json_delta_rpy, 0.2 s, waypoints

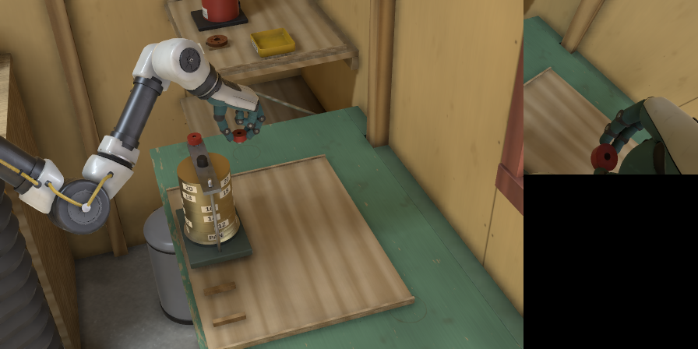R 512 -420 1072, -1 1 -100, 89 -46 -1, 22, tips 15 27 124, 24 64 125, 6 63 125, -10 43 56, -22 41 51. Base. Camera -293 -1239 1820, 58 55 -60, 65 -76 -7

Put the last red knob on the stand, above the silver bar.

{"arm": {"position": {"x": -8.9, "y": 5.1, "z": 6.5}, "rotation": {"roll": -0.3, "pitch": -0.6, "yaw": 0.0}, "grip": 0.08, "thumb": {"thumb_x": 1.4, "thumb_y": 15.0, "thumb_z": -3.9}, "index": {"index_x": -1.1, "index_y": -7.7, "index_z": -2.1}, "middle": {"middle_x": -0.3, "middle_y": -7.7, "middle_z": -2.9}, "ring": {"ring_x": -0.2, "ring_y": 0.3, "ring_z": -0.2}, "little": {"little_x": 0.4, "little_y": 0.0, "little_z": -0.1}}, "base": {"forward": -30.8, "left": 24.2, "turn_left": -3.8}}
